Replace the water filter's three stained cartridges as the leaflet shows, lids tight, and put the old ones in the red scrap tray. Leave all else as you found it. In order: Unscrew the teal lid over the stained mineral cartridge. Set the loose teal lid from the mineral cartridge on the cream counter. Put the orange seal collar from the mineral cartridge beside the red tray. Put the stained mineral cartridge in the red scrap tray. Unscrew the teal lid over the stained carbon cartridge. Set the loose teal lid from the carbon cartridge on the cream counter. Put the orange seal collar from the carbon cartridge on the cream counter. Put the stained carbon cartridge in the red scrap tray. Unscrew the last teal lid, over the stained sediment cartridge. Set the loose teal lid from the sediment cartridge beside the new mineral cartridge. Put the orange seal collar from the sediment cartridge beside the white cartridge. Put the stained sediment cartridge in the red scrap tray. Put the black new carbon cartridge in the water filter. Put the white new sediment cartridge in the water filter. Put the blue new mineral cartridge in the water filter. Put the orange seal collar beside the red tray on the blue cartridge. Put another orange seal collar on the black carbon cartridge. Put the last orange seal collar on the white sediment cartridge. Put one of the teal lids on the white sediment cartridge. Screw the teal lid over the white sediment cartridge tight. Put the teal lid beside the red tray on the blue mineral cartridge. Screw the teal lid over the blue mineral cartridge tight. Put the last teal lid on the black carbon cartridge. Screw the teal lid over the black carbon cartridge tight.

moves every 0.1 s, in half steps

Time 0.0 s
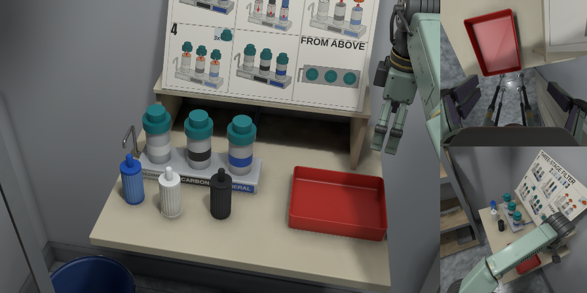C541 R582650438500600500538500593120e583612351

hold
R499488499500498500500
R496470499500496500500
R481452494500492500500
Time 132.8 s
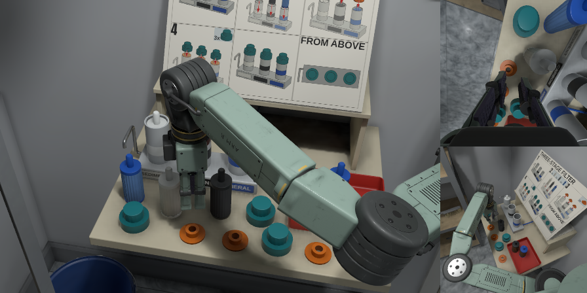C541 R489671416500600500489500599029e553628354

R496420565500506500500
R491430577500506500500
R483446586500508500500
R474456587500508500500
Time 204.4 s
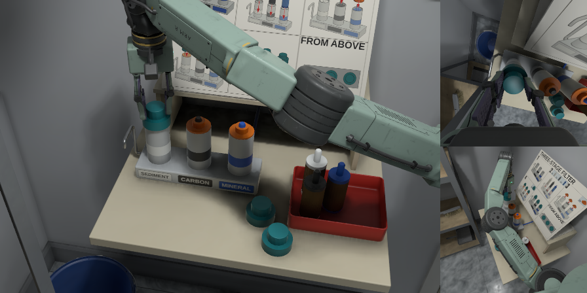C541 R469653460500600500599500511038e536611402

R499502499500540500490
R499502499500582500500
R499502499501604501500
R499504499501612501500
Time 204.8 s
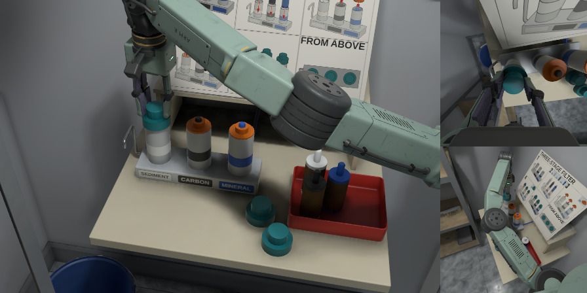C541 R469653460500600500594500465038e535612402

R499504499500616500500
R499504499500616500500
R499504499500616500500
R499502499500614500500
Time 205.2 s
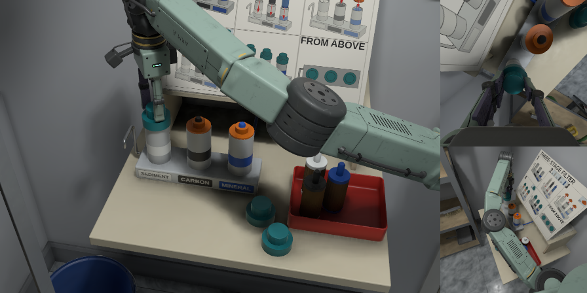C541 R469653460500600500526500403038e534615401

R499502499500614500500
R499502499500614500500
R499502499500616500500
R499502499500616500500
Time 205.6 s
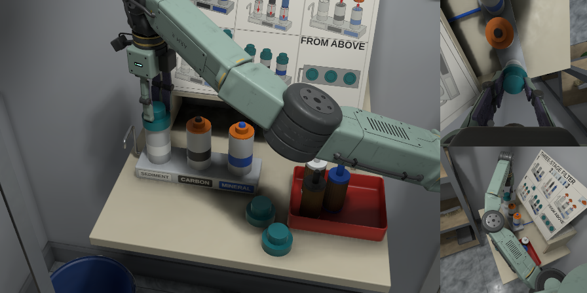C541 R469653460500600500454500411038e533618401

R499502499500614500500
R499502499500614500500
R499502499500616500500
R499502499500612500500
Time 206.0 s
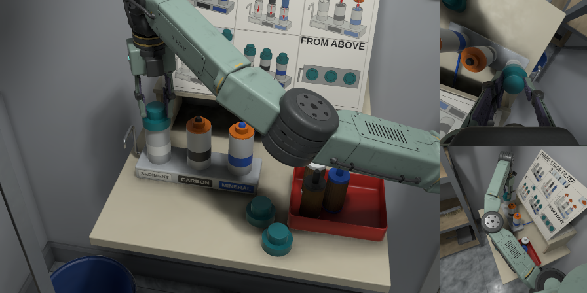C541 R469653460500600500401500484038e532620401

R499502499500612500500
R499502499500614500500
R499500499500614500500
R499500499500616500500
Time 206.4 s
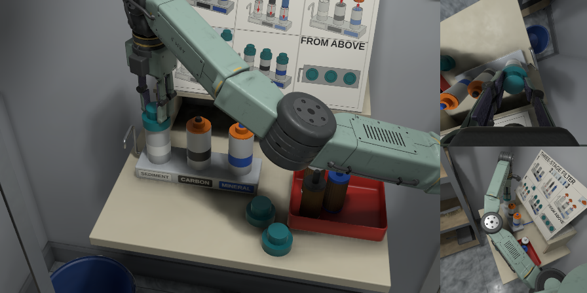C541 R469653460500600500422500563038e531622401

R499500499500616500500
R499500499500614500500
R499500499500610500500
R499500499500596500510
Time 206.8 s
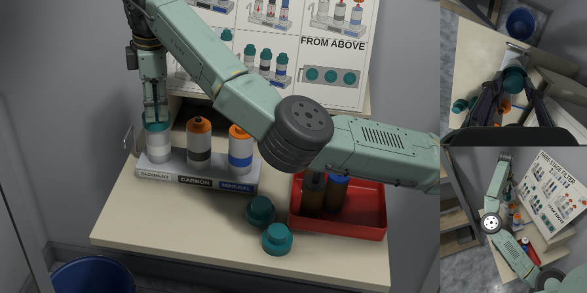C541 R469653460500600500483500598038e530623401

R499500499500560500509
R499498499
R500496500500498500500
R501494499500482500500
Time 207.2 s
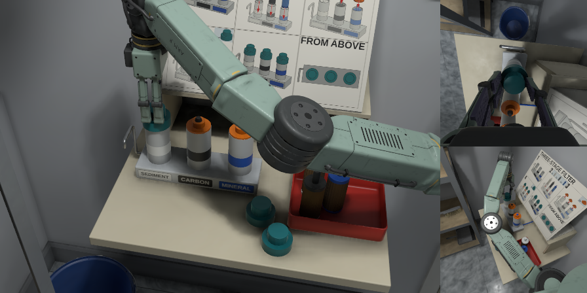C541 R469653459500600500507500600047e530624401

R501496499500450500500
R501500499500418500500
R500500500500398500500
R500500500500392500500
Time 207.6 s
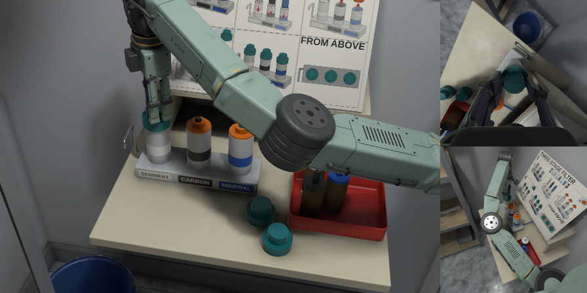C541 R469653459500600500448500586047e531622401

R500500500500388500500
R500500500500388500500
R499500501500384500500
R500500500500388500500
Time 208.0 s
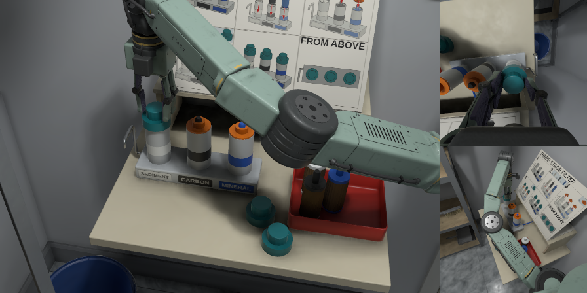C541 R469653459500600500402500520047e531621401

R500500500500388500500
R500500500500386500500
R500500500500386500500
R500500500500386500500
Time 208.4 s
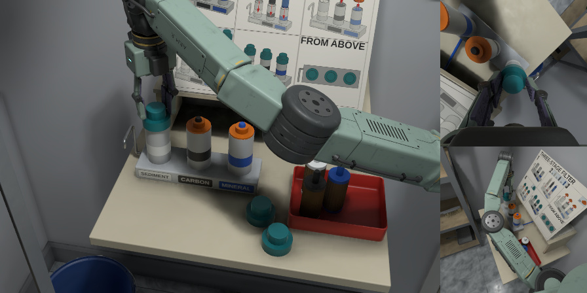C541 R469653459500600500419500441047e532619401

R500500500500388500500
R500500500500388500500
R500498500500386500500
R500498500500386500500
